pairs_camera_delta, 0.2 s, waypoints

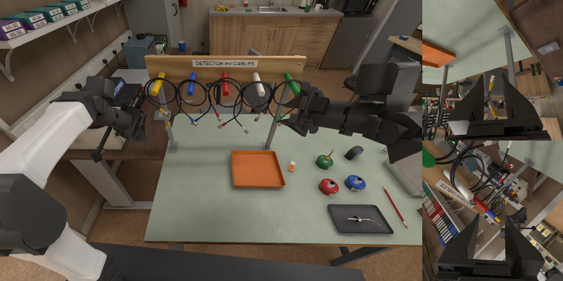R 198 -70 471, -67 -25 70, -36 93 -2, 43. L -253 -8 635, 37 14 92, -83 -38 40, 30. Head 5 46. Camera 1508, 0 -70 -72

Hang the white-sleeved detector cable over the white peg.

R: position x=+2 y=+22 z=-3 rotation rx=-4.6 ry=+1.1 rz=+2.1 grip=+3 | L: position x=+0 y=+0 z=+0 rotation rx=-0.1 ry=+0.0 rz=+0.0
